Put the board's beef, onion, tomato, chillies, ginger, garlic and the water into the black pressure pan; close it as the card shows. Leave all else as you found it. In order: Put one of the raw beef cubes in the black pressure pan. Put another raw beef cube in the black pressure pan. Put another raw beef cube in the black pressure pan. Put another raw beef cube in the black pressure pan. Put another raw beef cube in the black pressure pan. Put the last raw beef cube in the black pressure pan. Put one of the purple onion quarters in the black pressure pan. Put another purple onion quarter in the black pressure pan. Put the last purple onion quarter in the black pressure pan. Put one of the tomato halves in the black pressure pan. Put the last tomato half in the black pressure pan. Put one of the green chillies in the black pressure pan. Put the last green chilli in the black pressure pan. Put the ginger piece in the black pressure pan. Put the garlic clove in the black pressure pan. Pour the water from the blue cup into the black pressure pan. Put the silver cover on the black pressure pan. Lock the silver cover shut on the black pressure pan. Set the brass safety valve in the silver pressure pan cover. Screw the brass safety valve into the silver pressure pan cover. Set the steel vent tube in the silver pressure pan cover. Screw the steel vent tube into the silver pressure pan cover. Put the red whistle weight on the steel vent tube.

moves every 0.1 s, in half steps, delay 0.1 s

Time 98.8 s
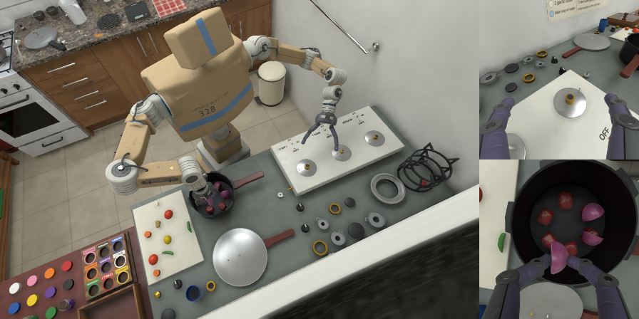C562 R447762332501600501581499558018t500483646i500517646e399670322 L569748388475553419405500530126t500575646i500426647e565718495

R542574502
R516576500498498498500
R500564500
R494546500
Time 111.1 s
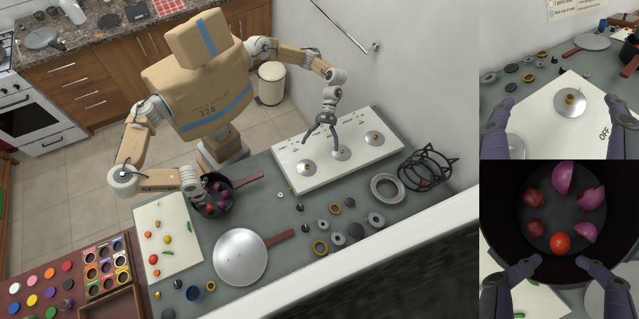C562 R435766326500600499596500473053t500464646i500534646e384672322 L569748388474553419405500530126t500575646i500426647e565718495

R422486448502488500500e430488514
R416500442500488500500
R414502442498488502500
R416508440498488502500
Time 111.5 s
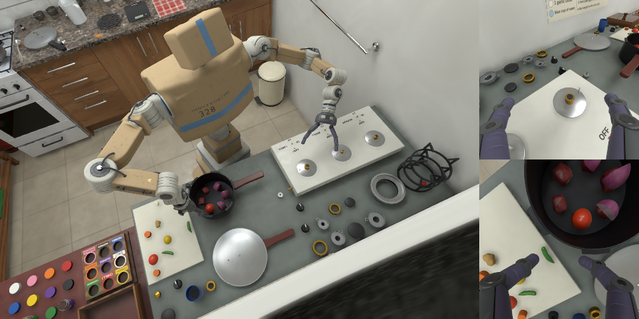C562 R418763314501600500598499481057t500463646i500536646e368672325 L569748388475553419405500530126t500575646i500426647e566718495

R422518440500488502500
R428530438500488502500
R432536434498488500500
R432526432498488500500
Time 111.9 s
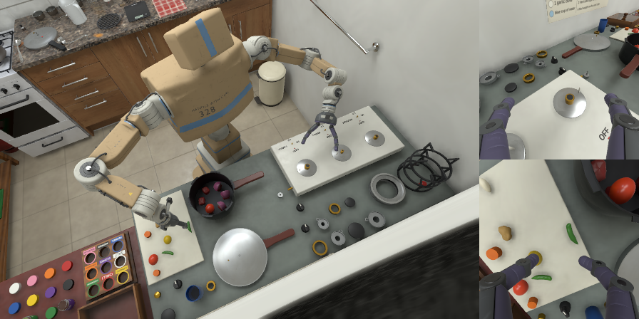C562 R402768300500600501600500490057t500463646i500536646e361677328 L569748388475553419405500530126t500575646i500426647e565718495

R430512432498486502500
R430504428496486502500
R432500428496486500500
R436500434498488500500
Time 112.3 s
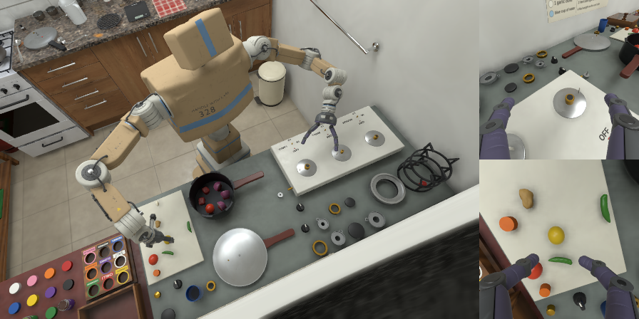C562 R386771285500600501600500500057t500463646i500536646e362679327 L569748388475553419405500530126t500575646i500426647e565718495

R444500442498490502500e542522480
R460498458498492502500
R476498476
R490496490498498500500
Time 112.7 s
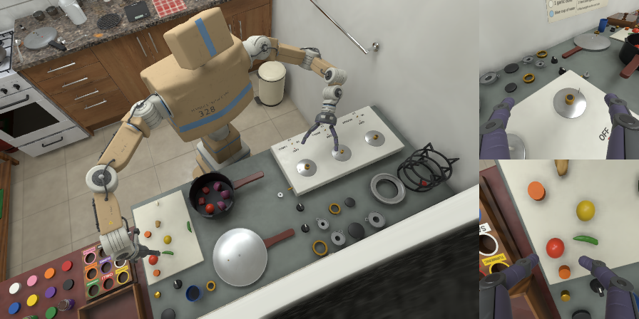C562 R376772274501600501600499506057t500463646i500536646e369682324 L569748388475553419405500530126t500575646i500426647e565718495

hold
hold
hold
hold
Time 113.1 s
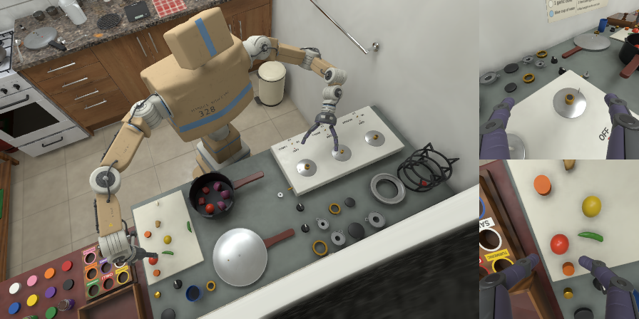C562 R375772273501600500600499507057t500463646i500536646e369682324 L569748388475553419405500530126t500575646i500426647e565718495

hold
hold
R502498504
hold
R500496504
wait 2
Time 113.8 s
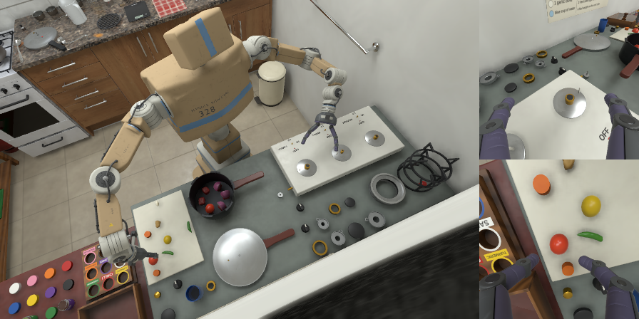C562 R375772273500600500600500507057t500463646i500536646e369682324 L569748388475553419405500530126t500575646i500426647e565718495

R500506504500502500500
R500518504500504500500
R500536502500506500500
R500548502500508500500
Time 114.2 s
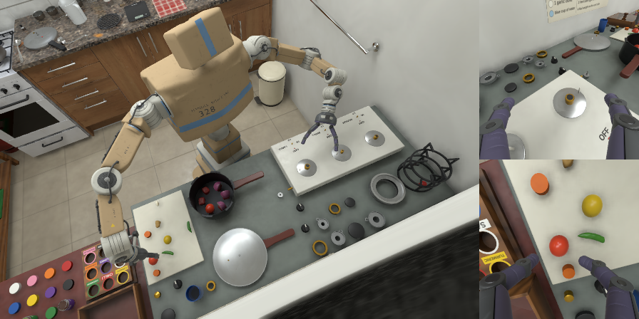C562 R375776273500600500600500504057t500463646i500536646e371685323 L569748388475553419405500530126t500575646i500426647e565718495

R500548502
R500542502498502500500
R498532504
R500520504
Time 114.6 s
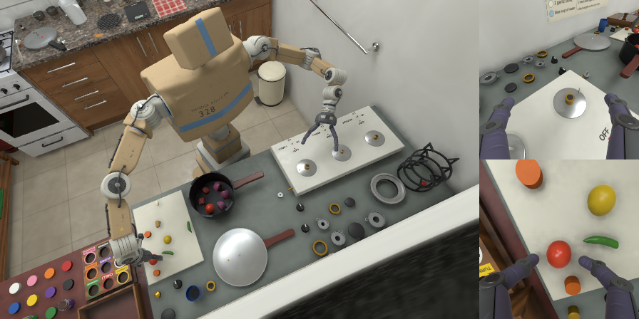C562 R375786272500600500600500502057t500463646i500536646e374692323 L569748388475553419405500530126t500575646i500426647e565718495

R500508504500500500500
hold
hold
Rt500505500i500495500
hold
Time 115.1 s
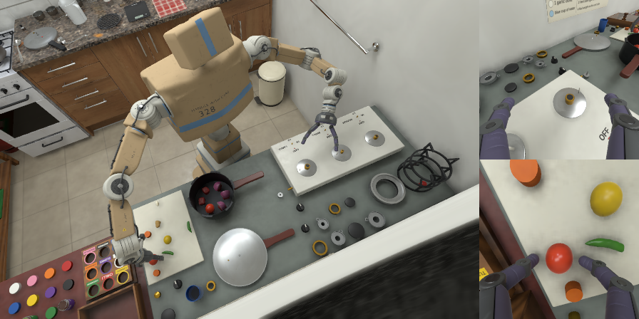C562 R375788273500600500600500502056t500464646i500536646e375693323 L569748388475553419405500530126t500575646i500426647e565718495

hold
Rt500504500i500495500
Rt500504500i500495500
Rt500504500
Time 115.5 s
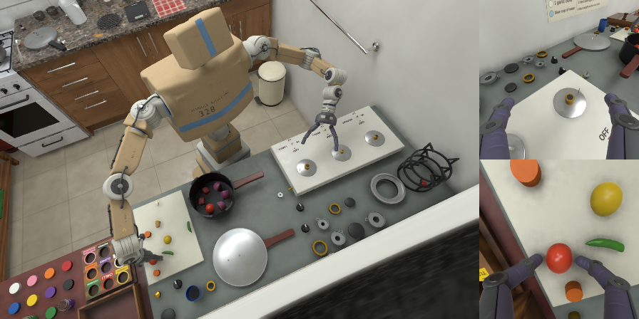C562 R375788273500600500600500502044t500469646i500530646e375693323 L569748388475553419405500530126t500575646i500426647e565718495

Rt500504500i500496500
Rt500504500i500496500
Rt500504500i500496500
Rt500504500i500496500
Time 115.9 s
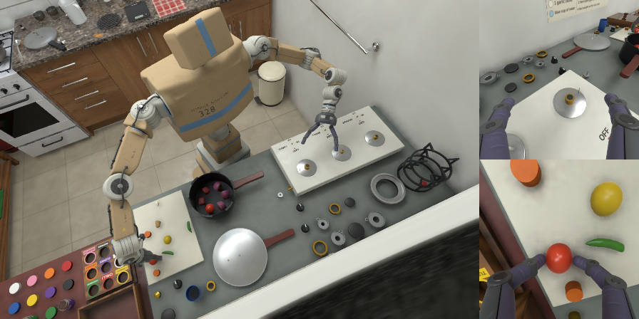C562 R375788273500600500600500502035t500474646i500526646e375693323 L569748388475553419405500530126t500575646i500426647e565718495

Rt500501500i500499500
Rt500503499i500493498
Rt500507498i500488497
Rt500508497i500487496
Rt500509498i500487497
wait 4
R500484504
R502466504
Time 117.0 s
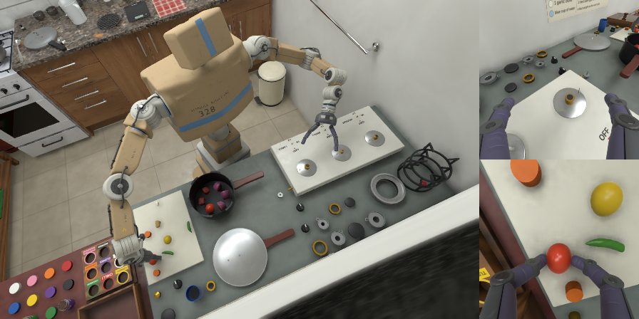C562 R375788273500600500600500502031t500476646i500523646e374692323 L569748388475553419405500530126t500575646i500426647e565718495

R506440508500498500500
R516426520500496500500
R538438544500488500500
R560460568500480500500
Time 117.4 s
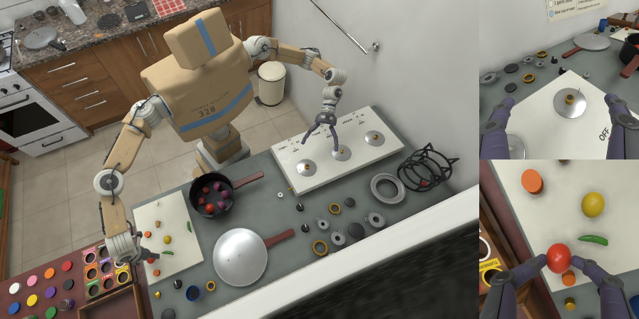C562 R378775275500600500600500504031t500476646i500523646e365683325 L569748388475553419405500530126t500575646i500426647e565718495

R572476578500476500500
R576486582502476500500
R576486582502476500500
R576482582502476500500e510488496
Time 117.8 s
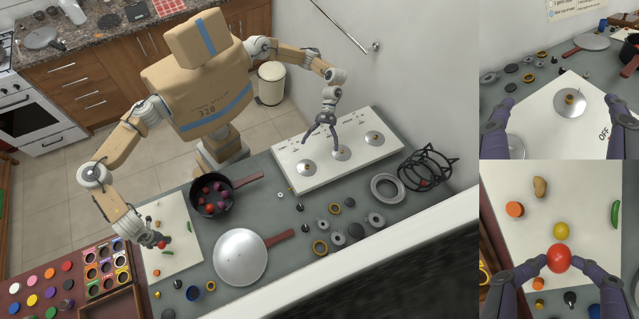C562 R393771291499600499598501521031t500476646i500523646e359681328 L569748388475553419405500530126t500575646i500426647e565718495

R572470580502476498500e520480494
R570458578504478498500e524468492
R564460582504478500500e530466490
R560468590502476500500e538464490
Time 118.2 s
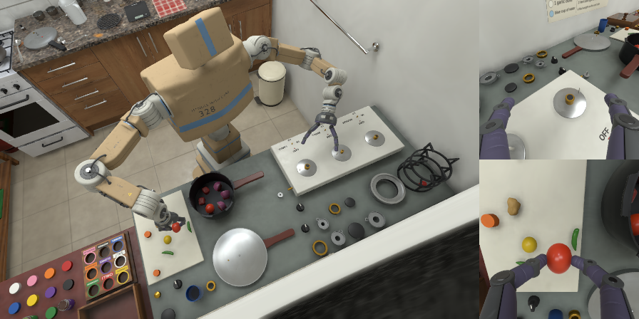C562 R409764308500600499593500538031t500476646i500523646e363675327 L569748388475553419405500530126t500575646i500426647e566718495

R554482598502476500500e542472488
R550494604504476500500e552480486
R546500604504476500500
R544500606504476500500
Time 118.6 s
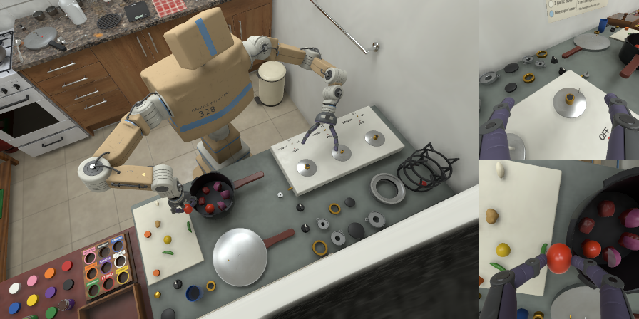C562 R420761328500600498584501554031t500476646i500523646e374670324 L569748388475553419405500530126t500575646i500426647e565718495

R544502604504476500500
R542512602504476500500
R532542578504482500500
R520574552502490500500
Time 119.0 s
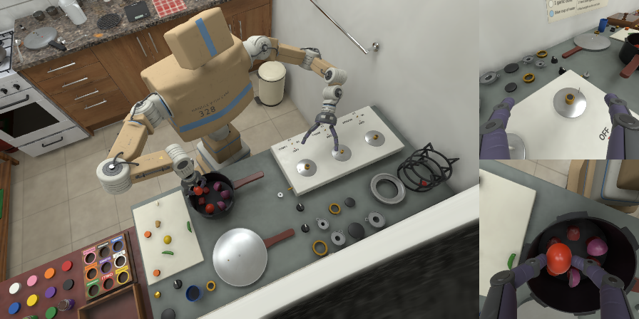C562 R429763349500600499574501568031t500476646i500523646e393671322 L569748388475553419405500530126t500575646i500426647e565718495

R506580526502496500500
R500568508
R496548502
R496530502
